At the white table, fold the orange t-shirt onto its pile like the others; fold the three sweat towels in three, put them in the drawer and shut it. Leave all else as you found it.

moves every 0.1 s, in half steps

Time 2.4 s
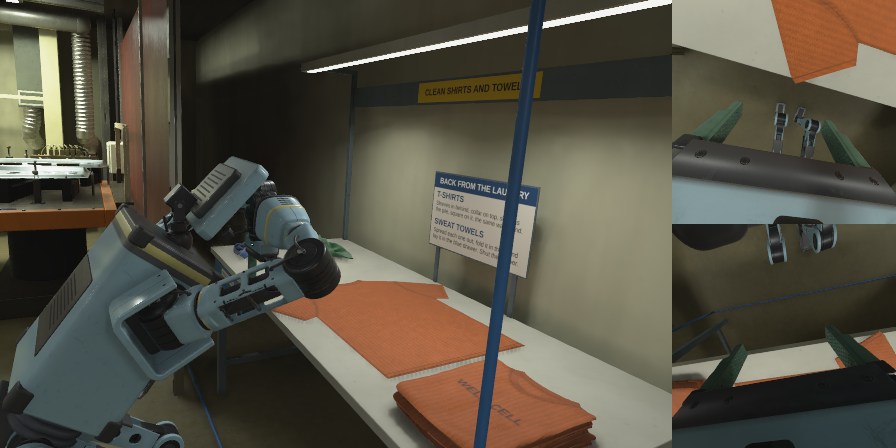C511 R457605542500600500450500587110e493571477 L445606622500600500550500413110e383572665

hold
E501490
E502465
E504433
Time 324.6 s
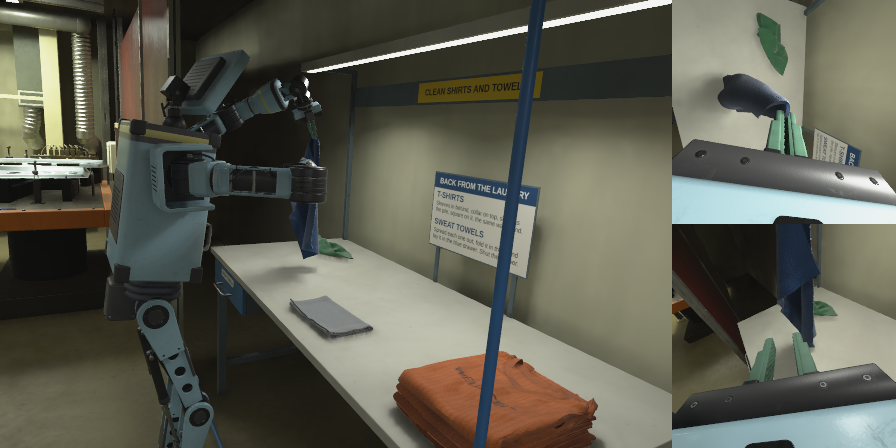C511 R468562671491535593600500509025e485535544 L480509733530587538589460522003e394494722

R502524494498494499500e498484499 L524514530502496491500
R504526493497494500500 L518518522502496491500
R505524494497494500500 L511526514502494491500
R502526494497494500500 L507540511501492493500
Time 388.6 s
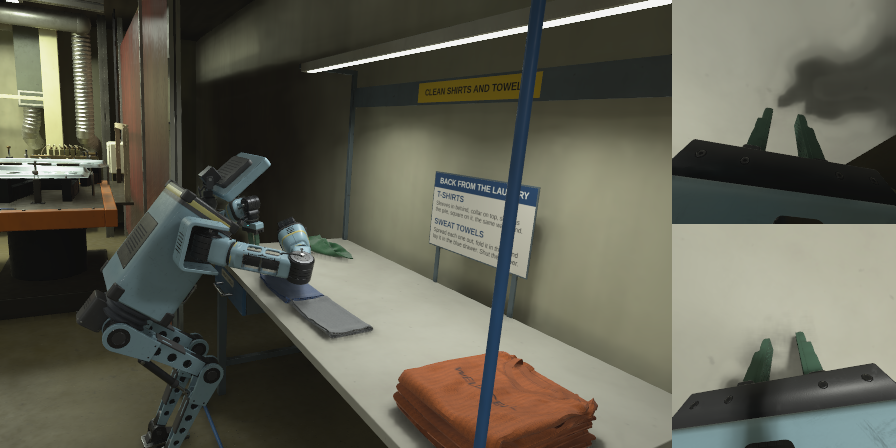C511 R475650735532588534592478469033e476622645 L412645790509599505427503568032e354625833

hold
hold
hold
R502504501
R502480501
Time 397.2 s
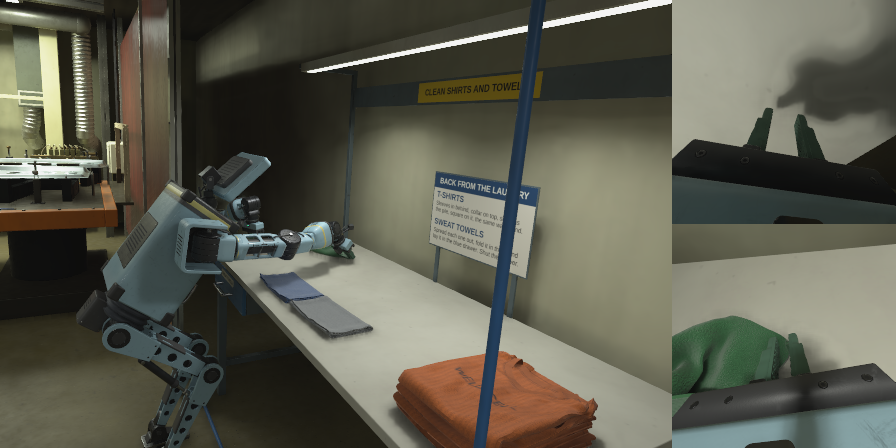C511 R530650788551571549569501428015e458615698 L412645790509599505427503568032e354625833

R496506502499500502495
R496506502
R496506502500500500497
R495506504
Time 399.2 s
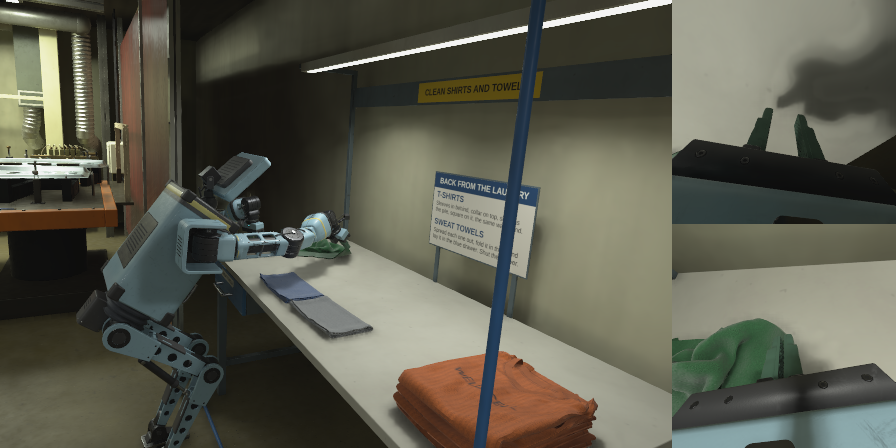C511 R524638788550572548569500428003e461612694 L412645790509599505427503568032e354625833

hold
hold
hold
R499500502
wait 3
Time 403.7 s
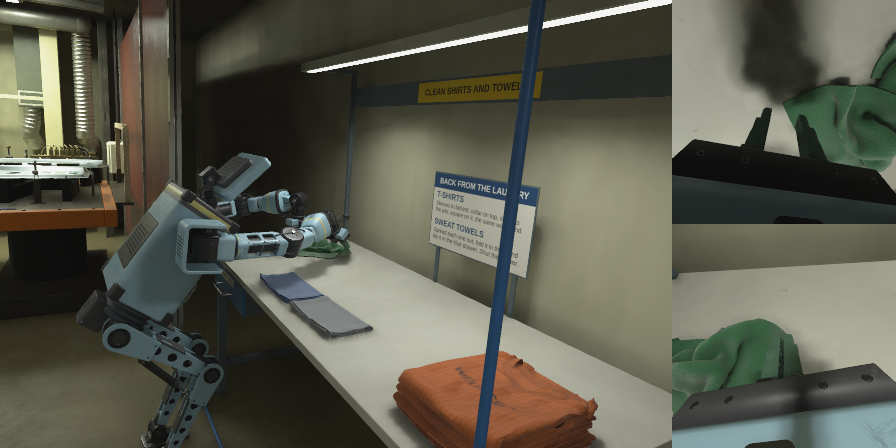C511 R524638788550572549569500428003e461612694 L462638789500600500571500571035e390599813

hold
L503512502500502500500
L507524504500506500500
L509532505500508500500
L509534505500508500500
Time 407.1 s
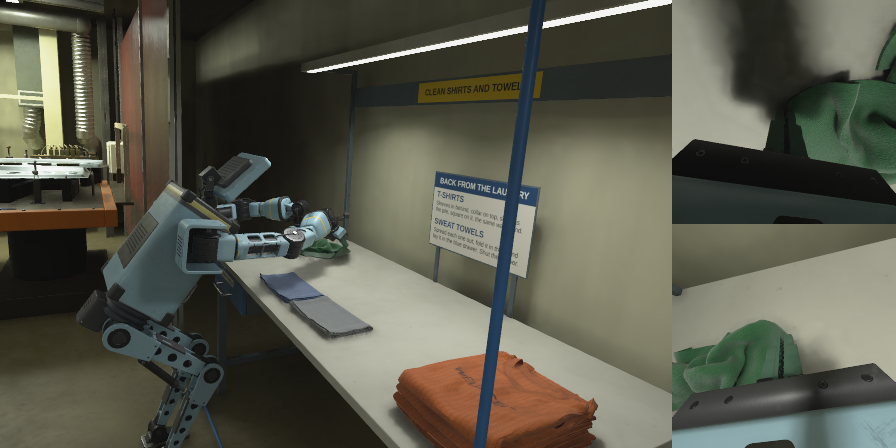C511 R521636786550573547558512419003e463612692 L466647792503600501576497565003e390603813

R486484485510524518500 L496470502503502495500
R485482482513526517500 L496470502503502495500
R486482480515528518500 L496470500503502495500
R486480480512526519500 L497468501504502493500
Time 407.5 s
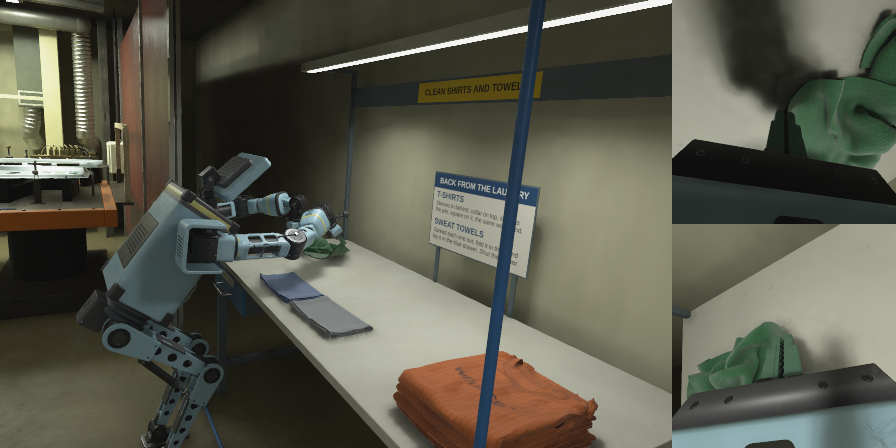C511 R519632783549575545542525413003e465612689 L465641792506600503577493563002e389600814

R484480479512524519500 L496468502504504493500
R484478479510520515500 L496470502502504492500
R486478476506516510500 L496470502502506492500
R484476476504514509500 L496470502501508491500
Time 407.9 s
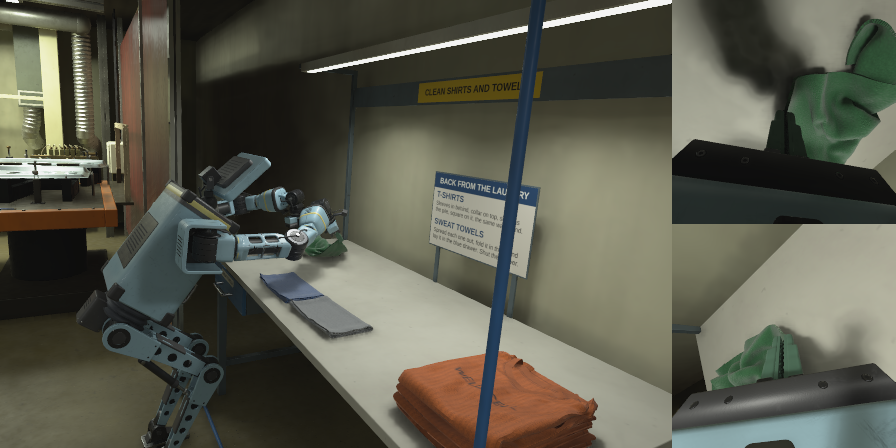C511 R515627778548577542522536409003e467612686 L464634793513599506578487561002e386597816

R485476475506514510500 L496470502501508491500
R486476473506514510500 L496470502501506491500
R487476471506512510500 L497470501501506491500
R488474470506512510500 L498470503501508491500
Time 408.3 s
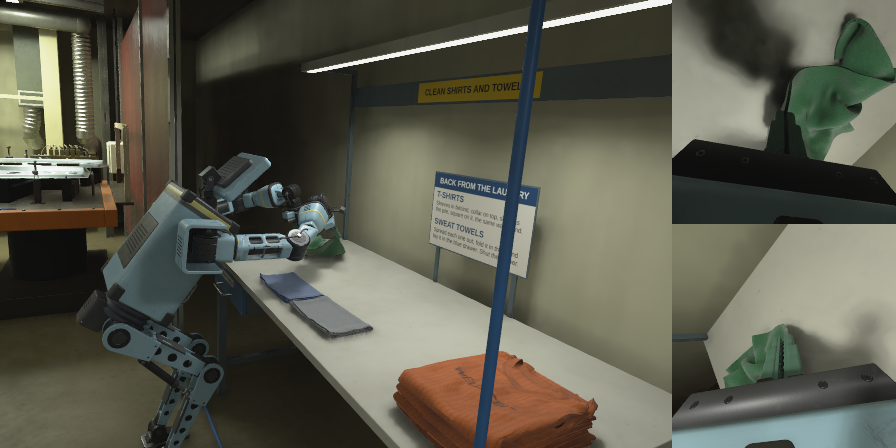C511 R512622772546579541510542410003e469611682 L464627793520598505580481557002e383595818

R488474470506514510500 L498470503501508491500
R485474470506514510500 L497470501501508491500e486484508
R486474469506514510500 L497472501502508489500
R485476470504514509500 L499470502502506489500
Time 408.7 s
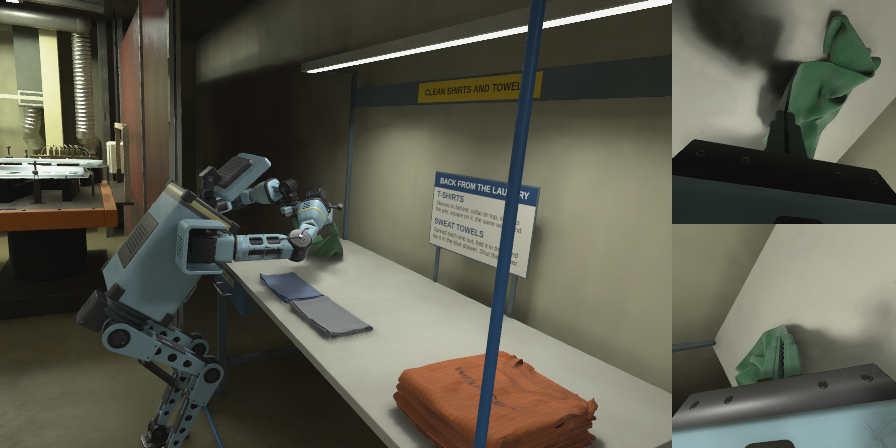C511 R509616765544580540497546411003e470611678 L463621794527596504582475552002e380592820

R485474470506514510500 L499470502501506491500
R485474470506516510500 L499468502501506491500
R487476471506518513500 L498470499501506491500
R486476473508520514500 L499468497502504492500
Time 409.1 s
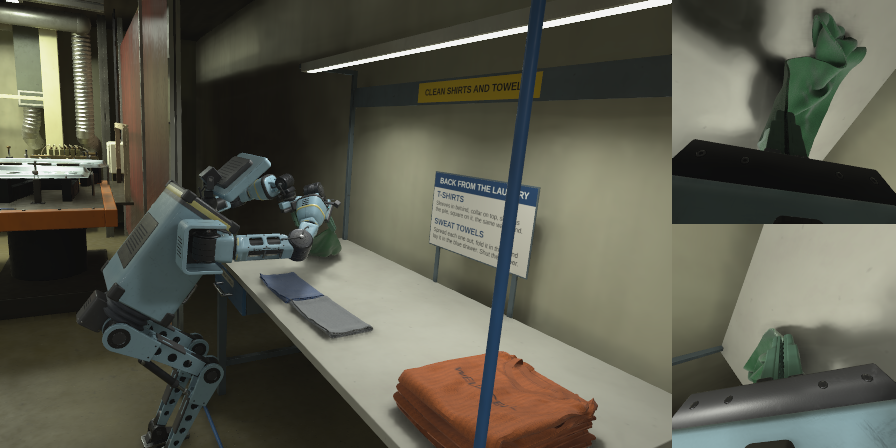C511 R505610759543582538483549415003e471609676 L463614794534594503582469548002e378591822

R486476473508522514500 L501470498502502492500
R486476473508524514500e505482484 L501470498501502494500
R485476475508524514500e506474482 L500470500501502494500
R485474475510522515500e507472476 L500468500502502492500
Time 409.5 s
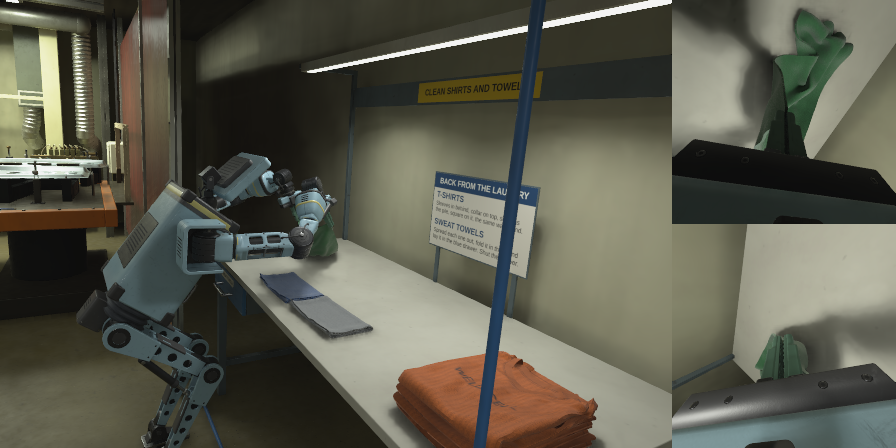C511 R502605753541583537464552423003e472606673 L463608794538592504581464546002e377588822

R485478475510522515500e507472476 L500470500502500492500
R486476476508522514500e505470480 L500472500500500493500
R485478477506520513500e503474479 L501472498501502494500
R484478479508520514500e503470479 L500472500501502494500
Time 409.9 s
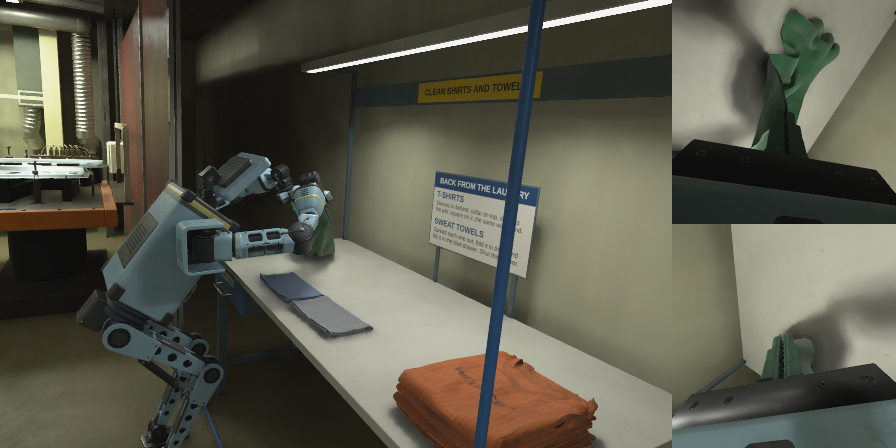C511 R499600748538585536447552433003e474600668 L463601794543590504580460545002e376586822

R487480478508520514500e504468474 L501472498501500494500
R489480480507518511500e503472476 L500476500501500494500
R488480481507518511500e501470479 L500476500501500494500
R487480483507516511500e500470477 L500474500
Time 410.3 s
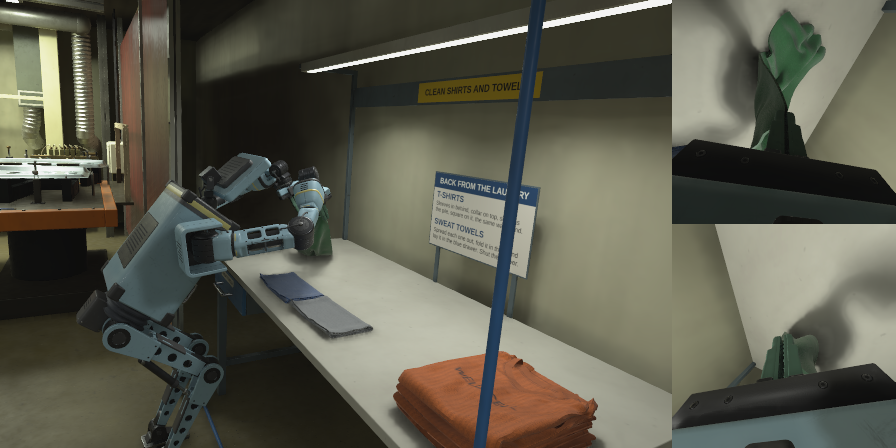C511 R496596744536586536433550445003e474594662 L463596793547588505578456545002e375583821

R490484482506516510500e500474477 L500480500500502496500
R491484483506514510500e497478482 L501482498500502496500
R491486488505512508500e498482483 L502484501500500496500
R493492491502508504500 L500490500
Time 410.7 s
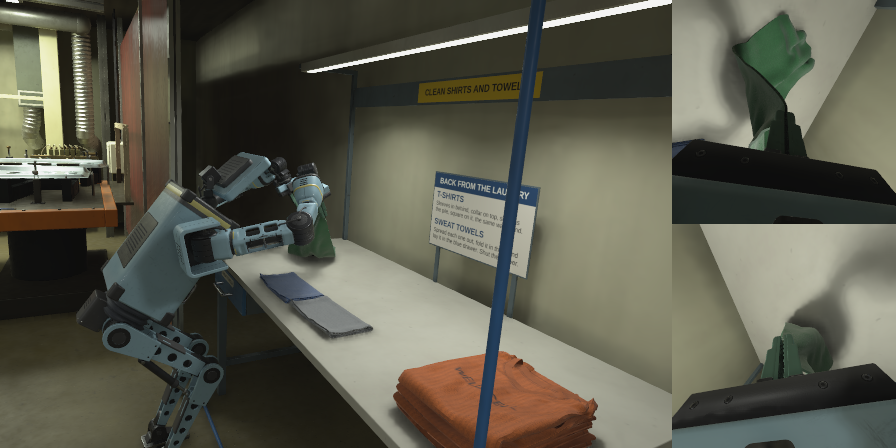C511 R494593740534587536424548455003e474589658 L463592793549587505577454544002e374582821

L500494500501500498500
hold
hold
hold
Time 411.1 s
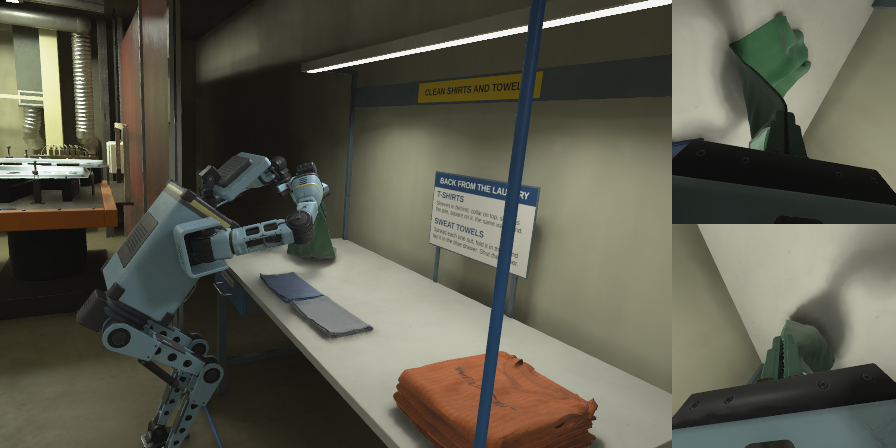C511 R493592740534587535424547456003e474588658 L463591793550586505577453544002e374581821

hold
R499500502 L499500502
R500500504 L498500503 B500498500
R498500508 L498500508 B500496500
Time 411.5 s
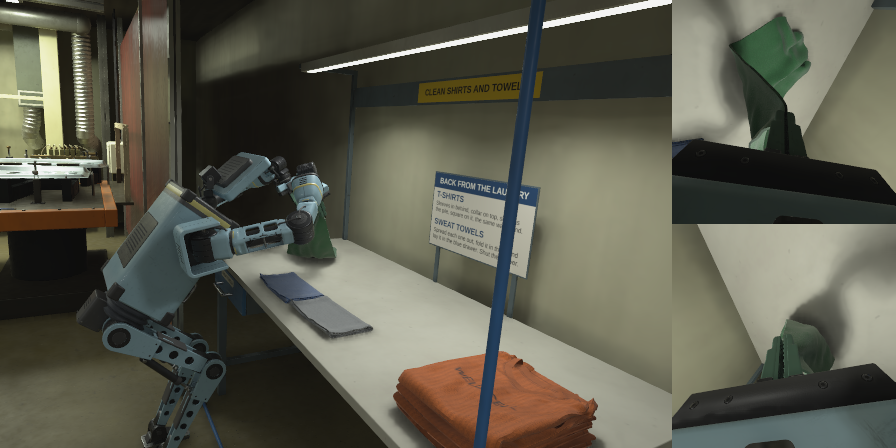C511 R493592740534587535424547456003e474588658 L463591794550586505576453544002e374582821

R496500511 L496500511 B499494500
R494500515 L494500515 B499492500
R490498517 L491500516 B499490500
R491500520 L492500518 B499489500
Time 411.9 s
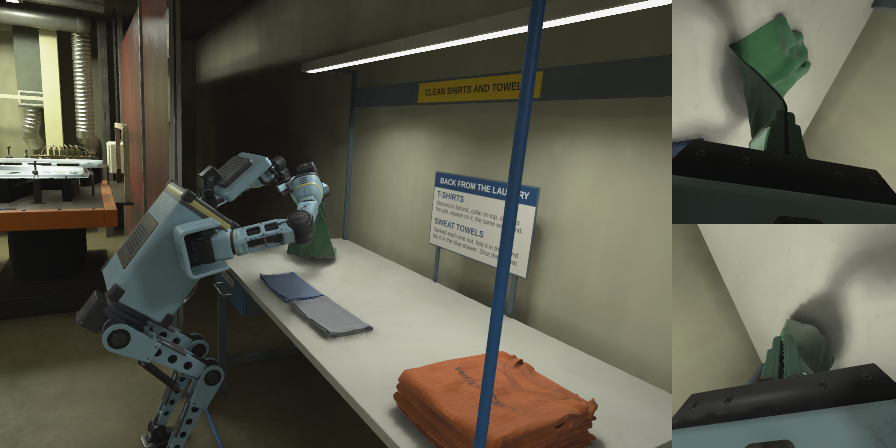C511 R493592740534587535424547456003e474588658 L463591794550586505576453544002e374582819

R490502522 L491500523 B498488500
R489500523 L489500526 B498486500
R486498527 L486500527 B498485500
R488500528 L486500527 B499485500
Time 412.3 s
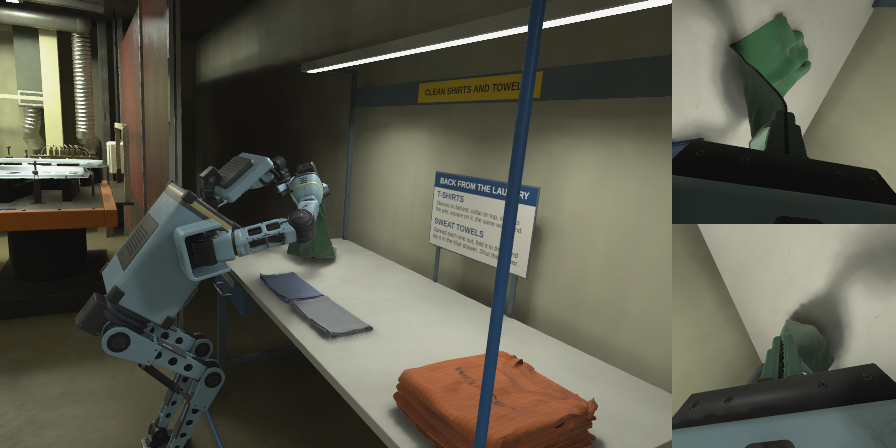C511 R493592740534587535424547456003e475587657 L463591794550586505576453544002e373583816

R487502530 L487500530 B499485500
R486500531 L486500531 B498484500
R485500529 L487500530 B498484499
R486498527 L486498527 B498484499
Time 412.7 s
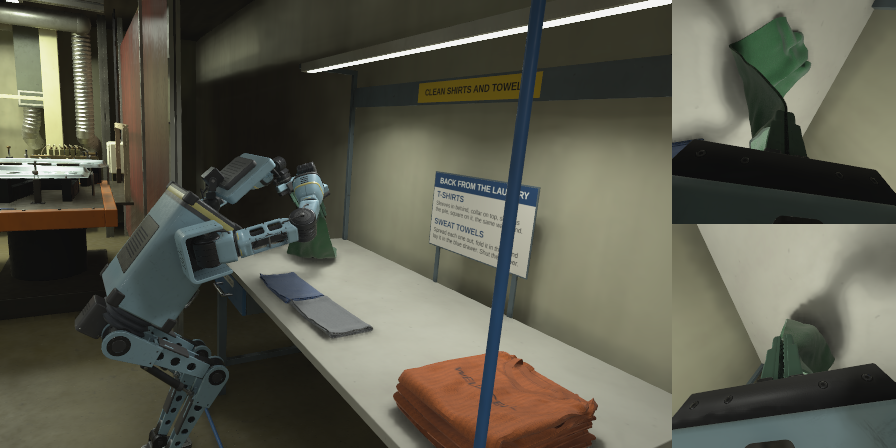C511 R493592740534587535424547456003e476586656 L463591794550586505577453544002e372584812

R487500530502500501500 L487500530 B498484500
R488500528 L488500528 B498485500
R489500523500500500500 L489500523 B499487500
R490500522 L489500523 B499488500
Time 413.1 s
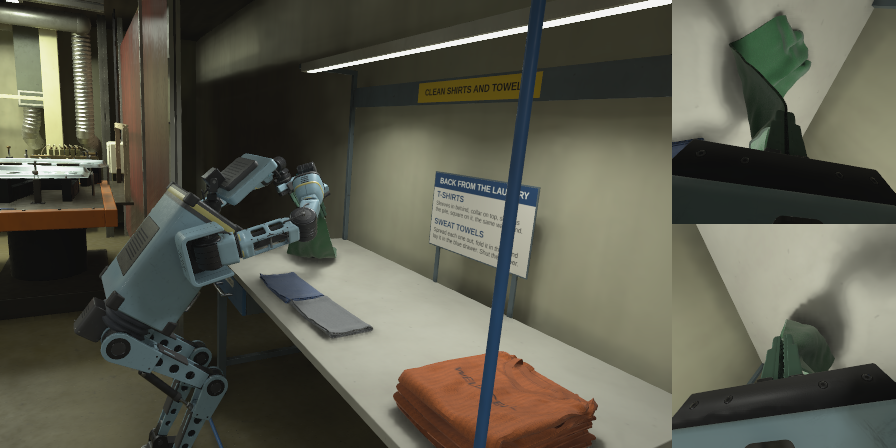C511 R494592740534587536423547457003e477585655 L463591793550586505577453544002e372585808

R490500522 L491500523 B499489500
R493500517 L493500517 B499490500
R492500514 L493500512 B499492500
R496500511 L494500510 B499494500
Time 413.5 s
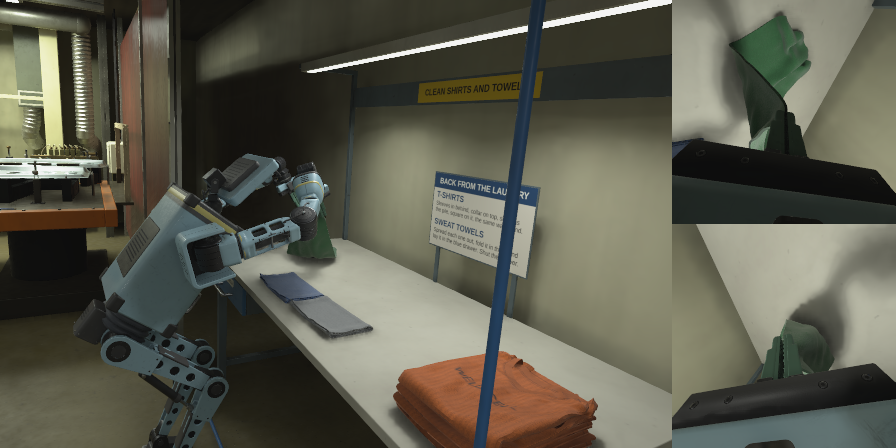C511 R493592740534587536423547456003e477584655 L463591793550586505577453544002e371586805

R498500508 L497500510 B500496500
R498500503
R499500502
hold
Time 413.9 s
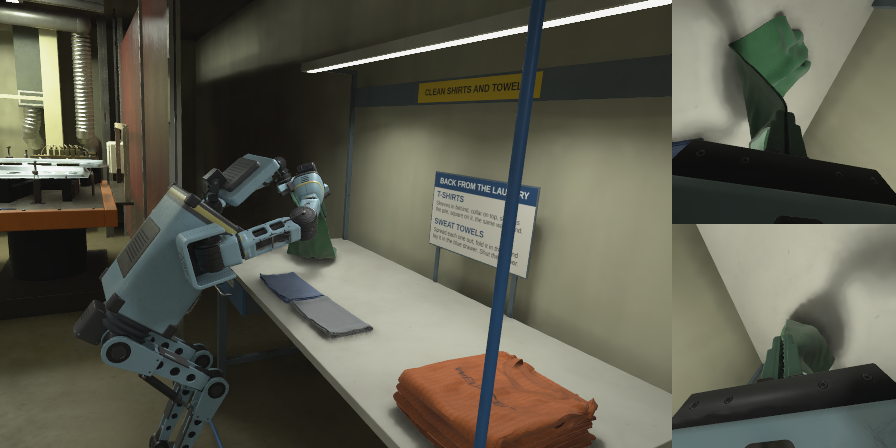C511 R494592740534587536423547456003e477584655 L463591794550586505577453544002e371586805

hold
hold
hold
R500498500 L500498500
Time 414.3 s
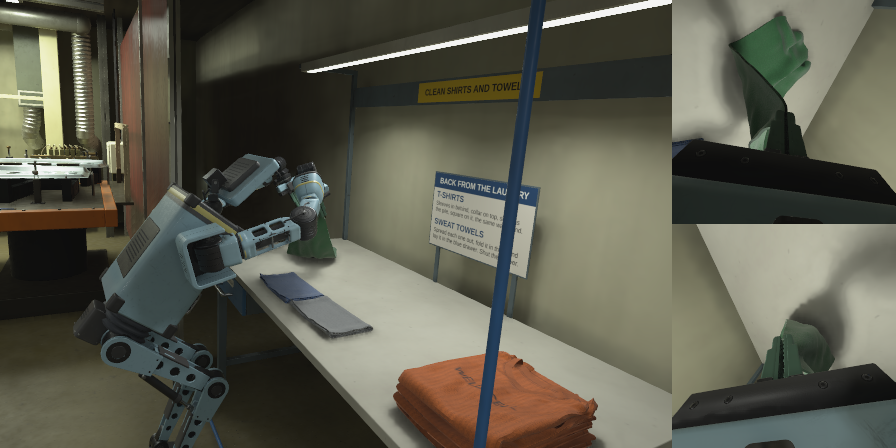C511 R493592740534587536423547456003e477584655 L463591794550586505577453544002e371586805

R500492500e498492499 L500490500e501496498
R498482499e496482500 L498480499e504490498
R498472499e494474499 L498472499e502480497
R498464499e494466499 L500466500e500472496
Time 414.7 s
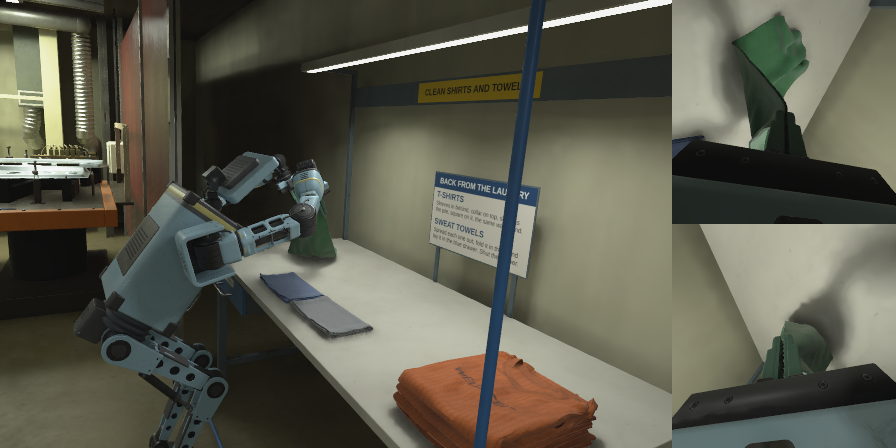C511 R493589740534587536423547456003e476580655 L463588793550586504577453544002e372584804

R500458500e492458498 L499458502501500498500e500464496
R500450500e489452498 L500452500e500458493
R500446500501500498500e488450500 L500444500e503454490
R500448500e488452500 L500448500e506456490
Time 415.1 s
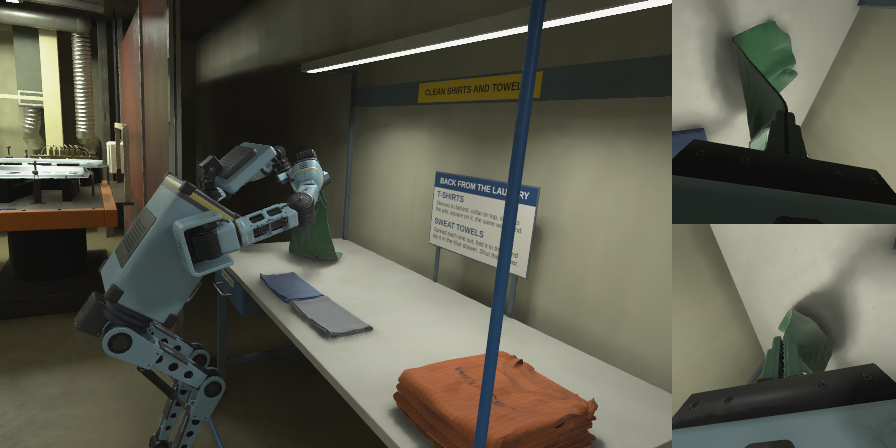C511 R493578740534587536424548456003e474570655 L463577793551586505576453544002e372575802

R500460500e491462499 L500460500e501464494
R500466500e493468500 L500468500e500470496
R500470500e495470501 L500470500e500472496
R500470500e496468500 L500468500e499472497
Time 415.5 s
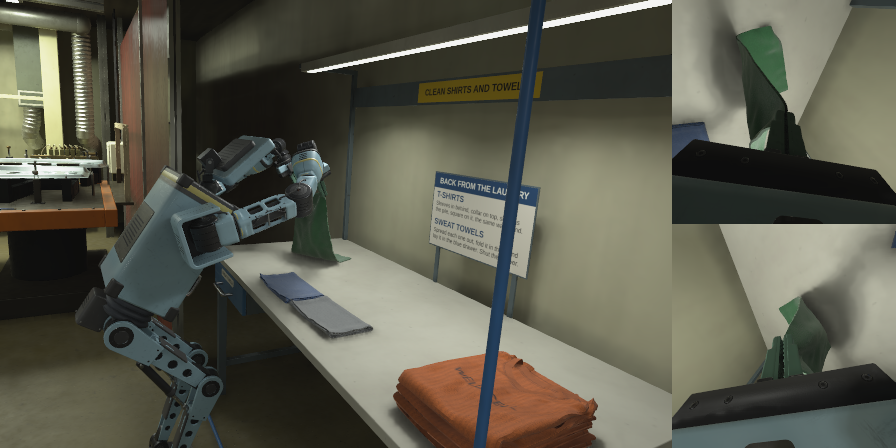C511 R493569740534587536424548457003e472562655 L463569793551586505576453544002e373568801

R498464499e494462499 L500462500e499464497
R500456500e491454499 L500456500e499456495
R500458500e490458501 L500460500e499460495
R500464500e493464500 L500464500501500498500e499466495
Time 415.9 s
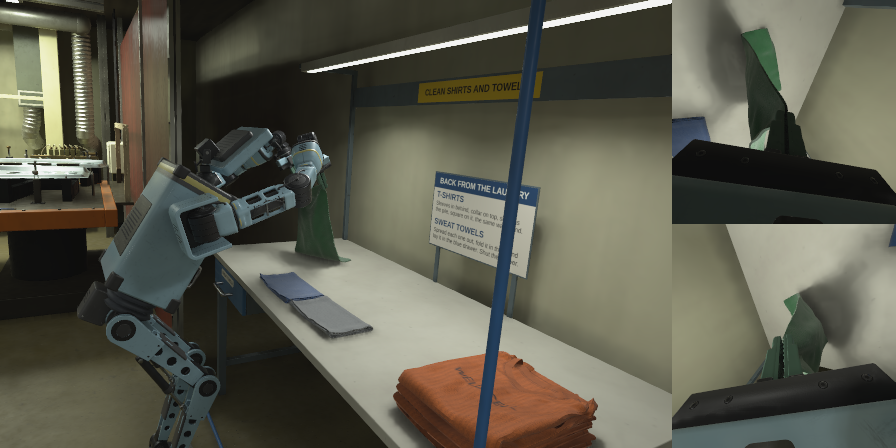C511 R493561740534587536424548457003e470554655 L463560793551586505576453544002e373559800

R498468499e494466499 L500466500e498468496
R498468499e494466499 L500466500e498468496
R500462500e493462500 L498464499e499464495
R500456500e491456499 L498458499e499458495
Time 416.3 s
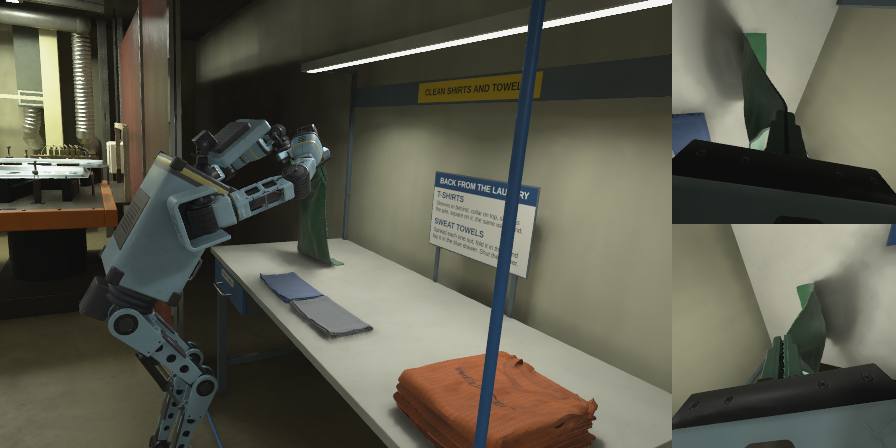C511 R493553740534587536424548457003e469546655 L463553793551586505576452544002e372552799

R498452499e489450498 L500452500e498450492
R498452499501500498500e488448497 L500450500e496448491
R500460500e489456496 L498458499e495456492
R500468500e489464498 L498468499e496466495
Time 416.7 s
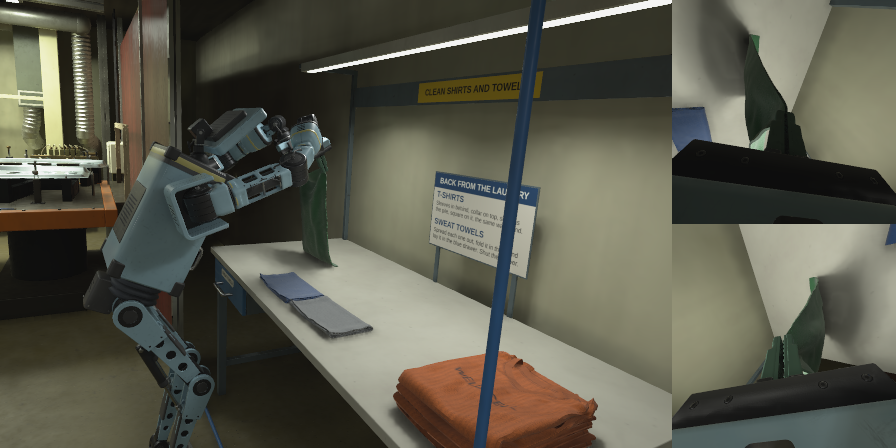C511 R493544740535586536424549457003e466536654 L462543793551586505576452544002e372542797

R498468499e491464499 L500468500501500498500e496466495
R498460499e487456499 L500460500e494458490
R498450499e480446498 L498452499e492448486
R498452499e476444497 L498452499e491444483
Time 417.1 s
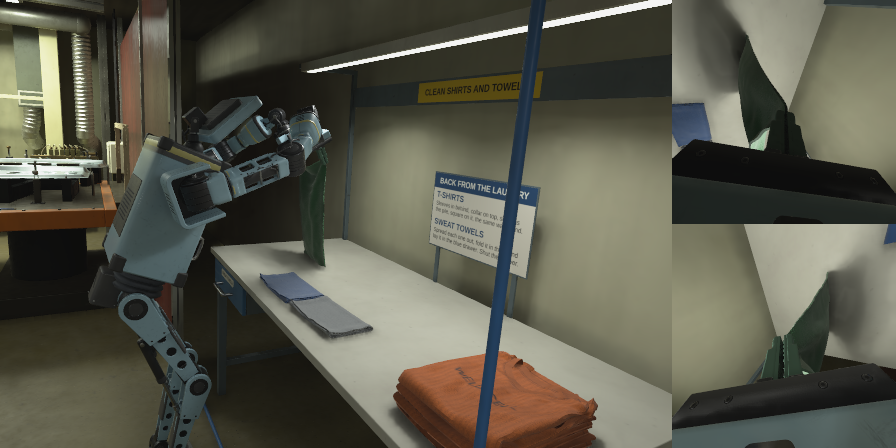C511 R492535740535586537424549457003e463526654 L462534793552585505576452544002e371533795

R500456500e473444498 L500454500e491444481
R500458500e469448501 L500456500e492446479
R500462500e466450503 L499462502e494450475
R502466501e458450505 L501466503e491450472
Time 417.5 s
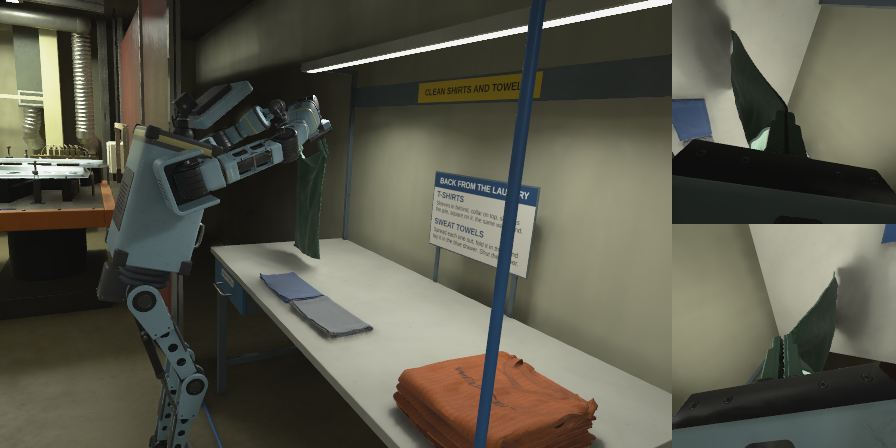C511 R492525740535586537424549457003e456514654 L462524793552586505576452544002e369521790

R502476501e451456508 L503478502e492454465
R503492502499500502500e458472512 L505492503499500502500e498470471
R505504503e477486512 L505504503e505486484
R507516504498500503500 L507516504
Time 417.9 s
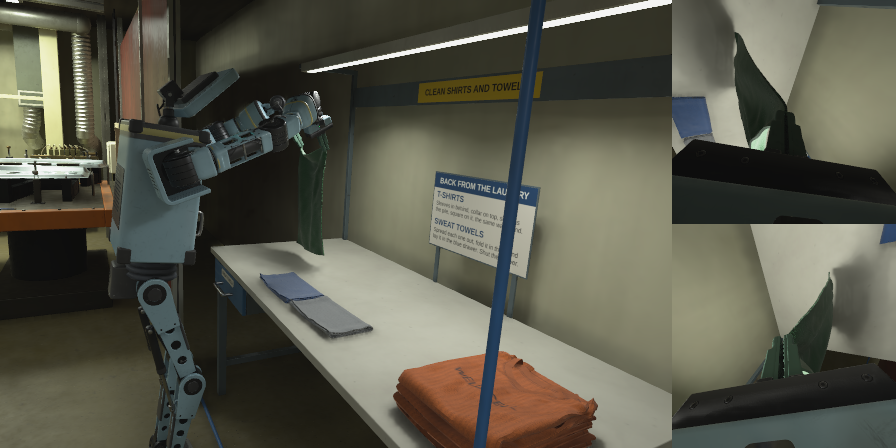C511 R493522740534587536424548457003e448508656 L462521793551586505576452544002e368514784

L503500502500500500500
hold
hold
hold
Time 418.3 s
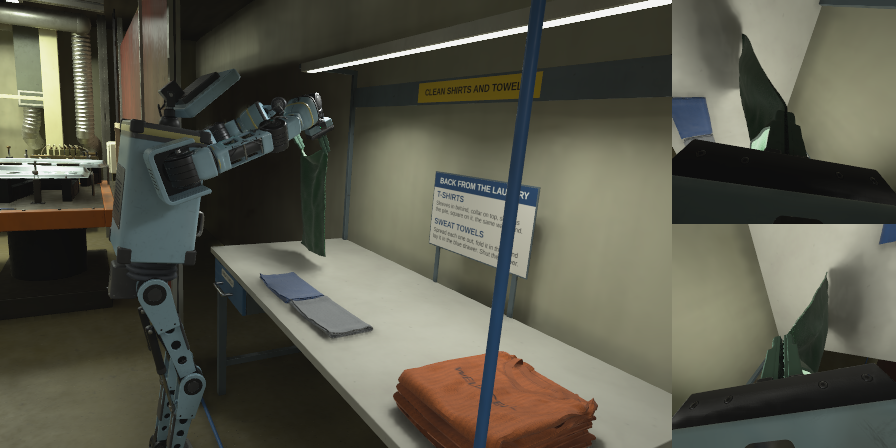C511 R493524740533587536423547456003e448508657 L463523794550586504577453544002e369514784

E500499
R502498501 E500488
E500472
E500462
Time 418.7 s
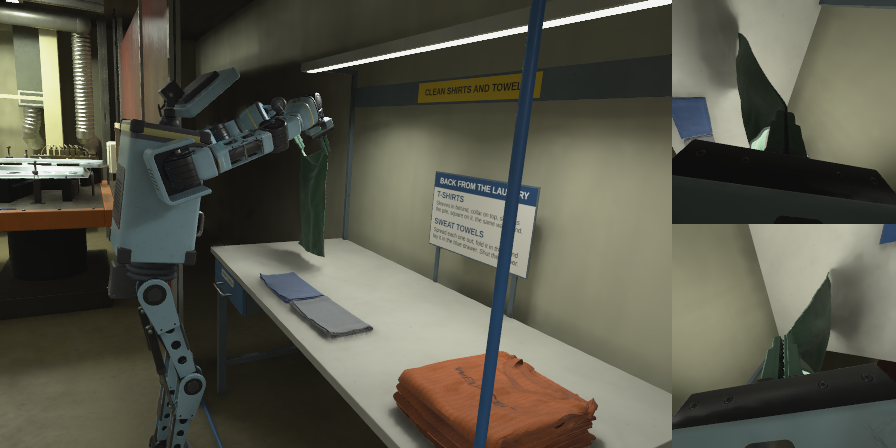C511 R494524740533587536423547456003e448508657 L463523794550586504577453544002e369514784

E500469
hold
hold
hold
